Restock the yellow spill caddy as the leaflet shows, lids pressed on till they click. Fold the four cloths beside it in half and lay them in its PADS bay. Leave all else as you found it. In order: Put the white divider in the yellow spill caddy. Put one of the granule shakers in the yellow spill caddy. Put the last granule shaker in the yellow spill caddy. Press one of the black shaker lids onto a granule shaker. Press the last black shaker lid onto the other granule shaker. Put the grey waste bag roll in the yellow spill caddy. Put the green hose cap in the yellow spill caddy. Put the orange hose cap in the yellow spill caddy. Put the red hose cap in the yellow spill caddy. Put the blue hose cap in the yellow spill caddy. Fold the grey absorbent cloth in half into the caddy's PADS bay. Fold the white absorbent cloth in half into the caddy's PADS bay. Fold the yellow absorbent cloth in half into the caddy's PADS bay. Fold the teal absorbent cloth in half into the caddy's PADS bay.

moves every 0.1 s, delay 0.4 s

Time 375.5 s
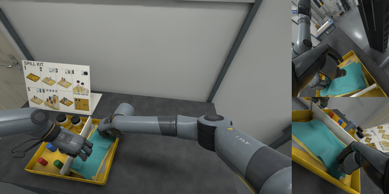C546 R450668340500600500401500514009t517534623i525560625m506560625r486560621e551591302 L434641303500600500401500515026t517475624i525432625m506433625r486432621e376536252 E495546

R501487502
R501485502
R500485502
R500485502
R500486502
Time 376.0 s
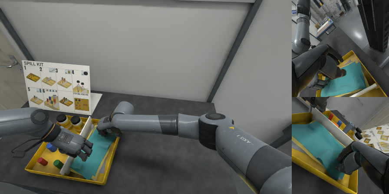C546 R450665340500600500401500514009t517534623i525560625m506560625r486560621e552590303 L434641303500600500401500515026t517475624i525432625m506433625r486432621e376536252 E495546

R500491501
hold
hold
hold
R501493502t500494500i501506500m500506500r499506500 L504495500t500504500i500496500m500495500r500495500
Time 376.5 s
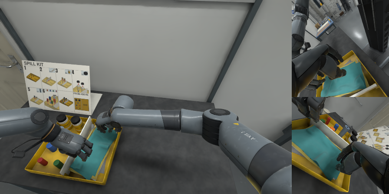C546 R451657342500600500401499514009t517534623i525560625m506560625r486560621e554587305 L434641303500600500401500515026t517475624i525432625m506433625r486432621e376536252 E495546

R502485504t500489500i501511500m500511500r499510500 L509491501t500510500i501490500m500489500r499489500
R503479505t500484500i501516500m500516500r499516500 L514490502t500515500i501485500m500485500r499487500
R504476506499500499500t500482500i502517500m500517500 L518491502t500518500i502483500m500483500r499485500
R505475507t500482500i502518500m500518500r498517500 L521492503t500518500i502482500m500483500r498482500
R508477507t500482500i502518500m500518500r498519500 L521493504t500518500i502483500m500482500r498481500e504497511
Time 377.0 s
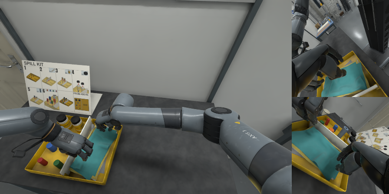C546 R451654342500600500401500514015t517531623i525563624m506563625r486563621e555587305 L435640303500600500401500515030t517476624i526430625m506430625r485430621e376536252 E495546

R512481506t500482500i502517500m500518500r498518500e513488505 L521495503t500518498i501487500m500482500r499484500e504497512
R515484505t500482499i501514501m500518500r498518500 L522495503i501492499m500487499r499487500e503499510
R519487505t500486498i501510500m500514500r499515500 L523496504t500507498i501493498r499493500e505500514
R522489504i501507499 L523497504r500496500
R525492504i501505499 L522497504m500499500
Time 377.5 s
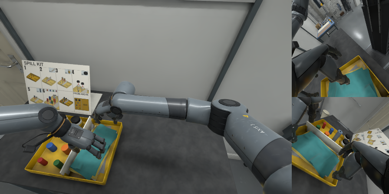C546 R454641346500600499401500514069t517504624i528590625m506590625r484589621e558581308 L445635305500600500401500515084t517503624i528403625m506403625r483403621e378534256 E495546

R526493504 L522497503
R527494504500500500500 L522497503
R527494504 L522496504
R526493504 L522496504
R526493504 L522497503i500498499e510497516
